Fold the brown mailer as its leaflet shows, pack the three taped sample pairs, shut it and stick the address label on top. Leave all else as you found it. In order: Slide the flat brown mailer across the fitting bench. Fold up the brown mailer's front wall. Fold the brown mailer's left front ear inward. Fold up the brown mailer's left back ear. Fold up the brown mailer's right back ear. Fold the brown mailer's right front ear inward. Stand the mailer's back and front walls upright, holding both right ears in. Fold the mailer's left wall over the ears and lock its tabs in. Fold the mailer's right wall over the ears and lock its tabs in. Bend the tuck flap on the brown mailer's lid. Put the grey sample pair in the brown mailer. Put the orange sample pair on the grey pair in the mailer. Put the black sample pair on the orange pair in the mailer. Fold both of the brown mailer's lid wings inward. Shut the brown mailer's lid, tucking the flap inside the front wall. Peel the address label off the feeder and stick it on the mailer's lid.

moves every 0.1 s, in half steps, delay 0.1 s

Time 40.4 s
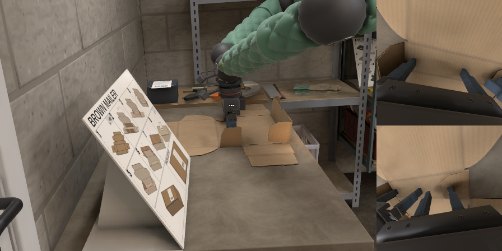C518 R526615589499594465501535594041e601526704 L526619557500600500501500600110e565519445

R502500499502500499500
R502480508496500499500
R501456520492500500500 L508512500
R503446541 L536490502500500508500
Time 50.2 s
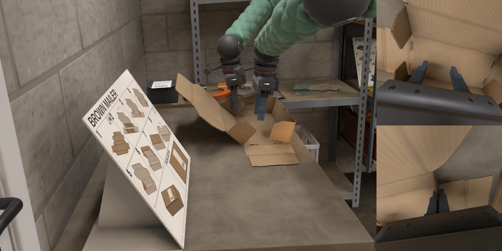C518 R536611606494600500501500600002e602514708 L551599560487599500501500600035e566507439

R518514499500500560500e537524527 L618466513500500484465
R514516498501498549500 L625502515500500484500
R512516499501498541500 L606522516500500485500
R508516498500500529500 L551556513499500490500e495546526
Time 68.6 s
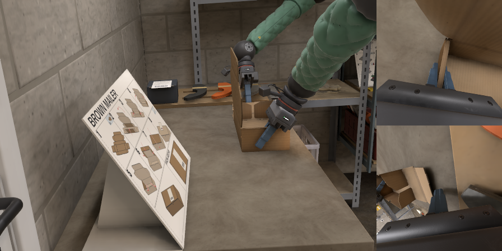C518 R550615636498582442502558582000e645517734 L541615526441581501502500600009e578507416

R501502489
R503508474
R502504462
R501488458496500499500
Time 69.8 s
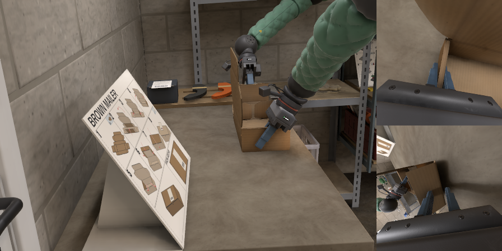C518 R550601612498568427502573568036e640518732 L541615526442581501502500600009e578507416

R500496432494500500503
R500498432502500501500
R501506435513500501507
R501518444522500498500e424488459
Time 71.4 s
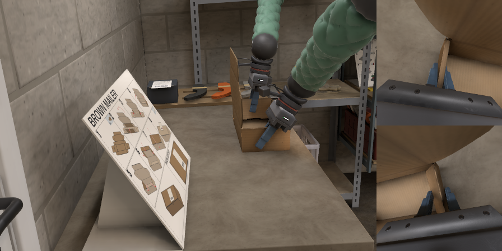C518 R545611593470595500503501600033e597507703 L541615525442581501502500600009e578507416

R479514498503502549500
R483512498502500543500
R486508502501500533495
R493504504e499514498
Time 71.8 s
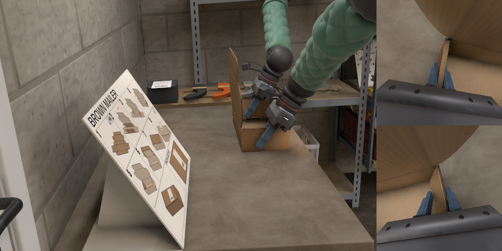C518 R542614593445583501503500600033e598514703 L541615526442581501502500600009e578507416

R498500509501500504484
R501498510
R503500510502500501490
R503498510502500501490
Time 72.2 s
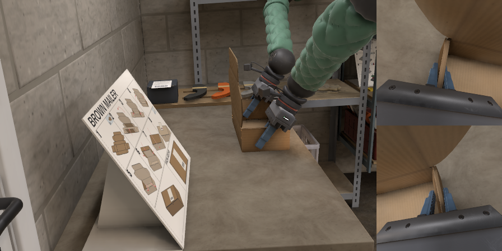C518 R541614595442581501503501600018e599515705 L541615526442581501501500600009e578507417

R502500508502502501491
R501502504501502502492
R501502502501502502493
R501502502502502501494
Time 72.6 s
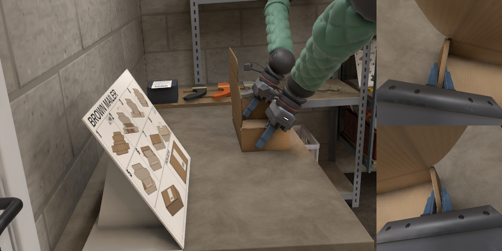C518 R541614595441581501503501600012e600515705 L541615526442581501502500600009e578507416

R501502502502502501494
R500502500502502501494
hold
hold
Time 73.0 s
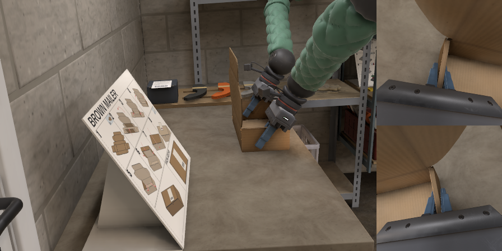C518 R541614596442581501502500600009e600515705 L541615526442581501502500600009e578507417

R500510500
R502518499
R502526499
R502534499
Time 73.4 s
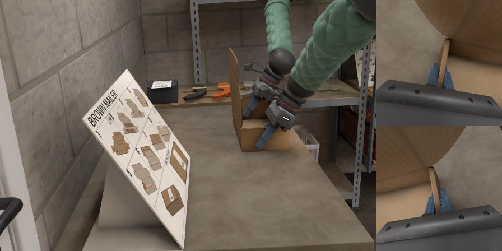C518 R541614596441581501502500600009e600515705 L541615526442581501501500600009e578507417

R502536499
R502532499500502500500
R500518500
R500506500
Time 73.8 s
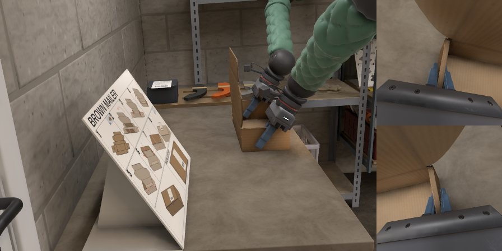C518 R541615596442581501502500600009e600515705 L541615526442581501501500600009e578507417

R499500498
R499498498
hold
hold
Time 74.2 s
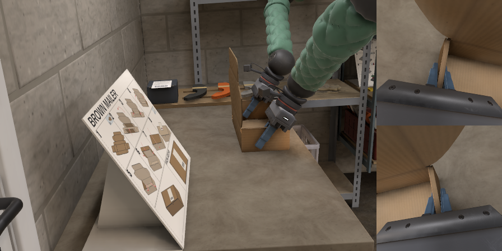C518 R541615596442581501502500600009e600515705 L541615526442581501501500600009e578507416

hold
R502504499
R502512499
R502520499
R502528499
R502534499
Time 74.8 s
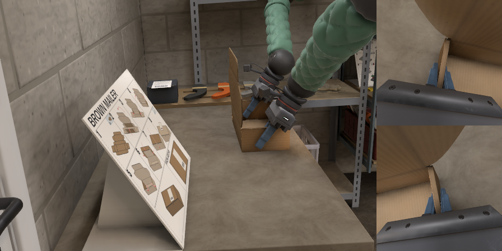C518 R541615596442581501502500600009e600516705 L541615526442581501501500600009e578507417

R502540499501502502513
R502542499
hold
R500538500
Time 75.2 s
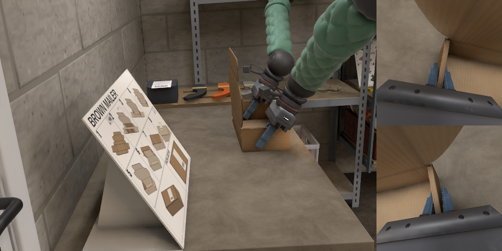C518 R541616595445583500502501600022e600516705 L541615526442581500501500600009e577507417

hold
R496518501e493520490
R496506501e493514490
R496514501
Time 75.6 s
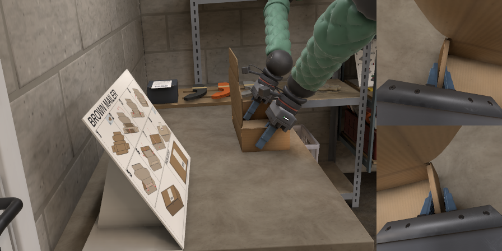C518 R542616595446584500502501600022e599515705 L541615526442581500501500600009e578507417

R496526501
R498534501
R499538502
hold
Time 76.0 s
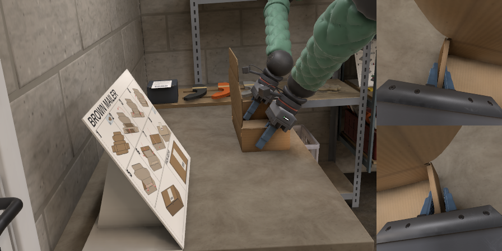C518 R542617595446584500502501600022e599515705 L541615526442582500501500600009e578507417

R497534503 L500500500
R497522503
R496508501
R494502502
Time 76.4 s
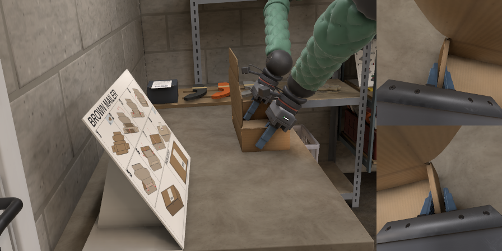C518 R542617595446584500502501600022e599515705 L541615526442582501501500600009e578507417

R496498501
hold
hold
hold
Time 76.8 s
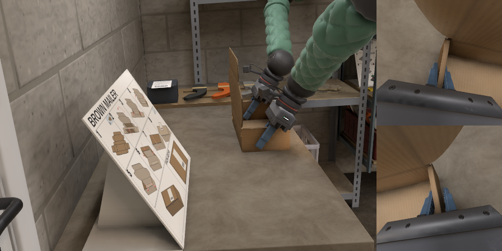C518 R541616595443582501502501600022e600515705 L541615526442582501501500600009e578507417

R500502500502502506494 L500500500501502504525
R499500498501502504478 L502488499e497494505
L512432499e504456491
Re493508491 L521370502499506502538e511418480
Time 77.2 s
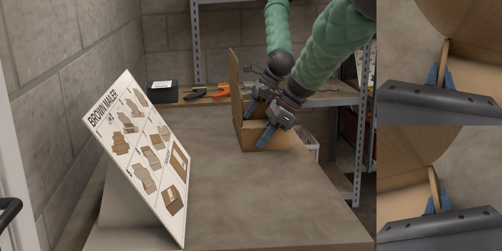C518 R541616595443582501502500600010e600516705 L541614525442581501501500600024e578506417

R502500499 L522362511492524494500e512392484
L517394522486544485500e508392500
L510406528481554483500e506388513
L510412530481556483500e507390519
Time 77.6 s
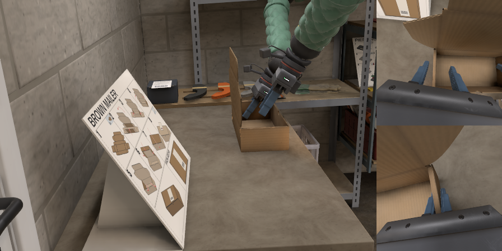C518 R541615595442582501503500600009e600516705 L545588529448585507523506597050e580486413

L512410528481558483500e512388522
L514410527483558482500e515394525
L514408527482558480500
L511412526480558481500
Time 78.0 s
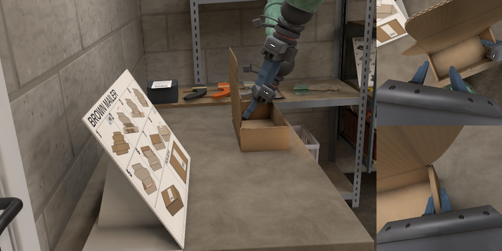C518 R541615595442582501503500600009e600516705 L548568535466593514566513574050e584456418

L503422524481556483500
L490430525481558483500
L475446523480558481500
L458462522481556483500
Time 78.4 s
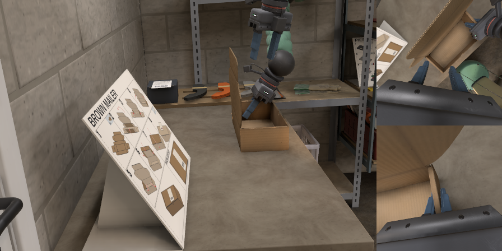C518 R541615595442582501503500600009e600516705 L546554540481598511589512544050e586447423

L442478522481556483500e461520554
L436488522483556482500e455528562
R502500499501500504500 L449494516488542487500e463528552
L469494507492526494500
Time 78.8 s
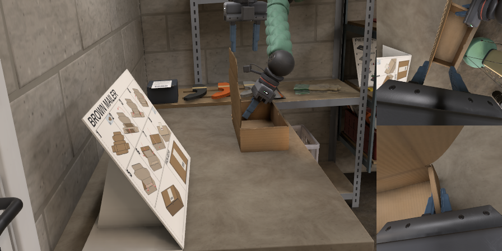C518 R541616595443582501503500600009e600516705 L533550546498600502600502502050e578449435

L487496499495512497500
hold
hold
R502502499
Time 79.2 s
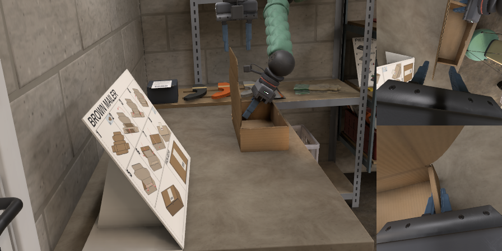C518 R541615595442581501503500600009e600516705 L531550546500600500600500497050e577450437

hold
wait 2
L503498495
hold
hold
